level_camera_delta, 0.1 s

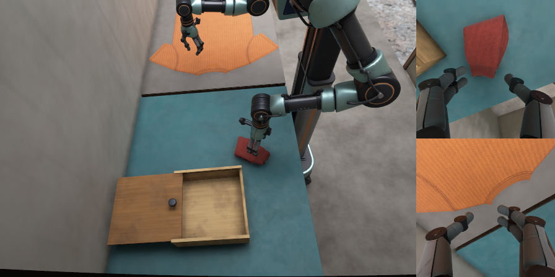R -189 861 1069, 0 100 0, 84 0 -54, 42, tips 0 -30 146, 12 29 147, -12 29 147. L 86 913 522, 0 100 -1, 55 1 84, 67, tips 0 43 146, 12 -41 147, -12 -41 147. Base. Camera 1013, -11 85 52, 99 13 0

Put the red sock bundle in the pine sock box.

R500500500500500500499t500500500i500500500m500499500 L481511512500502500545t500525500i500474500m500477500 B500500500
